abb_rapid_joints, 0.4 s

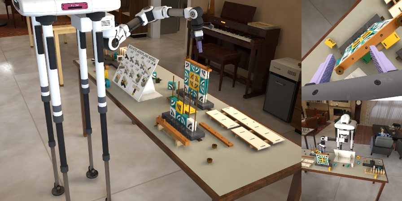R joints -21 110 83 91 77 89 -43, 742 -261 342, 16 -8 -98, -49 -87 -1, 73. Torso joints 682. Base. Camera -474 -1792 883, 45 79 -43, 87 -49 2
MoveAbsJ [-20.6,110.2,83.1,90.7,76.9,89.3,-42.6], vmax, fine, tool0;
g_MoveTo 73.2;
Set_torso [682.2];
Set_base [0.0,0.0,0.0];

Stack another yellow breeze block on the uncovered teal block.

MoveAbsJ [-20.7,110.2,83.1,90.7,76.9,89.3,-42.6], vmax, fine, tool0;
Set_base [0.0,7.0,0.0];
